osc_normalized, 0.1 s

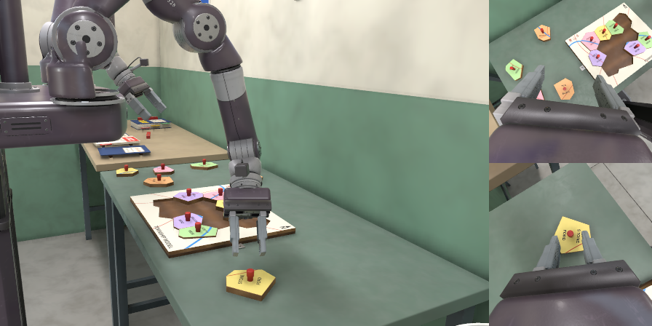R 323 -348 65, -25 -62 -74, -93 37 1, 42. L 319 319 253, 55 -40 -73, -69 -71 -13, 94. Base. Camera -36 -1005 431, 45 86 -25, 89 -46 2

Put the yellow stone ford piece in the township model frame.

[-0.020, -0.040, -0.029, 0.000, 0.000, 0.000, 0.10, 0.000, 0.000, 0.000, 0.000, 0.000, 0.000, -1.00, 0.000, 0.000, 0.000]
